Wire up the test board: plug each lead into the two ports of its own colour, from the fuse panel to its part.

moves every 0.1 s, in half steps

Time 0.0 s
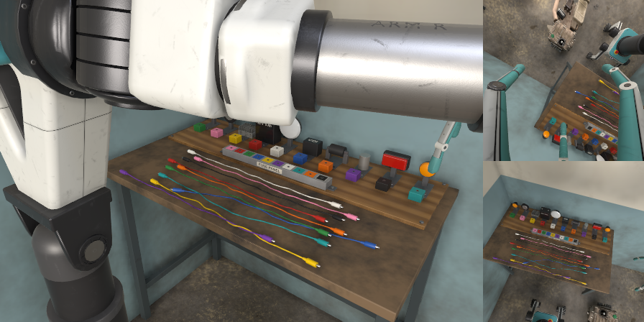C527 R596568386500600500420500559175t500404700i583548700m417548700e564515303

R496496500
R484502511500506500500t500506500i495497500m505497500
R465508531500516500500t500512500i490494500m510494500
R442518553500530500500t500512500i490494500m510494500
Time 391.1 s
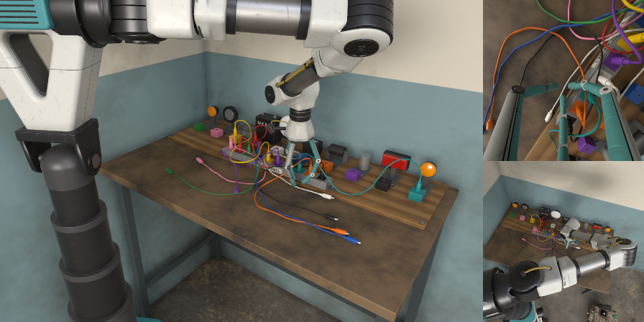C527 R542644498502600503562497579024t500482700i516509699m484509700e550519420

R496518509
R498518504
R498516499
R498516499i500501500
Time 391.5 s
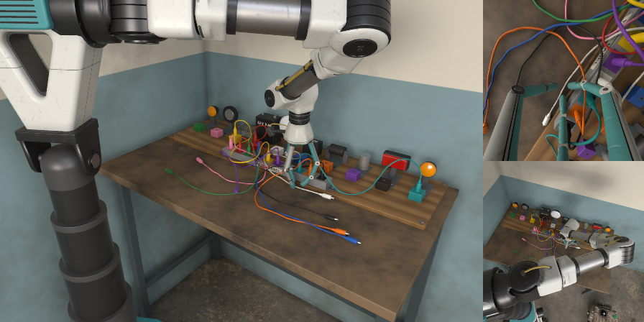C527 R542646499502600503562496578023t500482700i516508699m484508700e550520422

R498516499
Rm501502500
Rt500503500i499501501m503501500
R499510497t500506500i497499501m505500500
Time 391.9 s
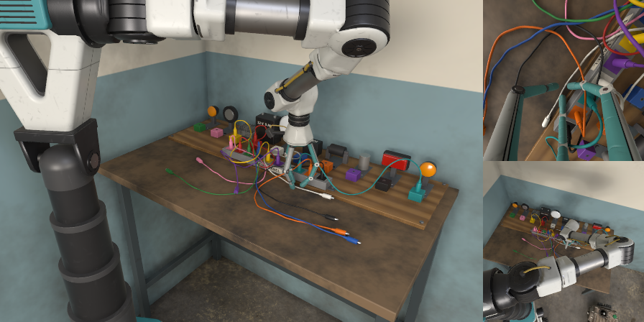C527 R542647499502600504562495578022t500482700i515507699m484507699e550520422

R497508497
R496508494t500506500i496499500m505500500
R495504496t500506500i495499500m504499500
Rt500506500i495499500m504499500
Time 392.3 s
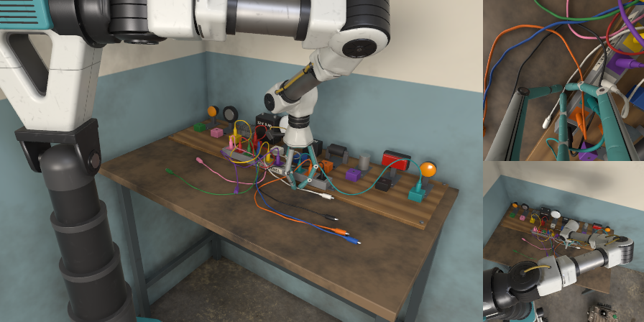C527 R542648498502600503562496578008t500492700i510505699m489506699e550520423

Rt500506500
Rt500506500i495498500m504498500
Rt500506500m505497500
Rt500506500i495497500
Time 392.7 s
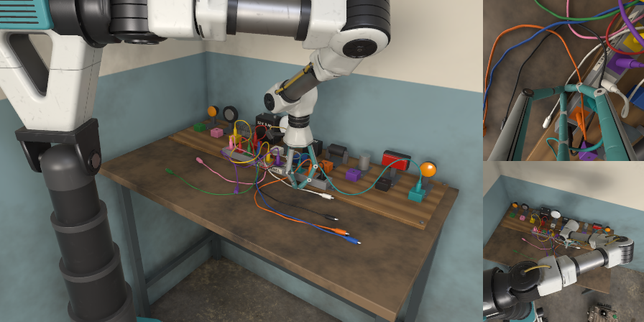C527 R542648498503600503562496578002t500498700i507505700m490506700e550520423

Ri494496499m501500499
hold
Ri493495498m501500499
Rm501500500
Ri493495499
hold
R497504497t500504498i496496498m502499499
R495506496500502500500t500508496i491493495m508496497
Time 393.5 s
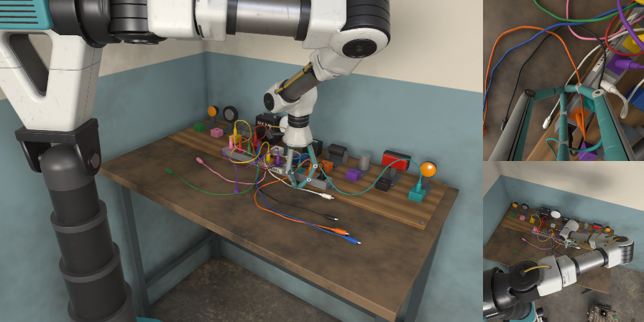C527 R541648498502600503562496578001t500498701i506505701m490506699e550520423

R490506489500504500500t500512494i486490493m512493495
R481504479499506502500t500511495
R475504467497506501500
R474504460497508501500m508495497
